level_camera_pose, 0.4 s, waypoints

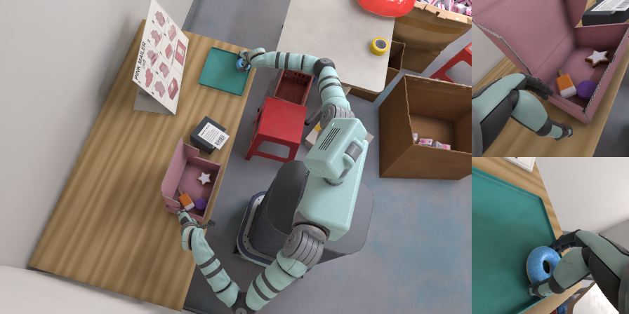R 163 1560 1065, 0 100 0, -40 0 92, 65, tips 13 1 104, 18 78 105, 3 78 105. L -50 1489 291, 27 95 15, 72 -10 -69, 60, tips 13 -3 104, 18 -76 105, 3 -75 105. Base. Camera 2380, 8 93 35, 100 -8 0
R541890516500600500460500592065t500500500i500500500m500500500 L487872323527595515572490431060t500500500i500500500m500500500 B500500500

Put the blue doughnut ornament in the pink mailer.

R541890516500600500460500592048t501516501i499490500m500494500 L488874323528595514572489431060i499500500
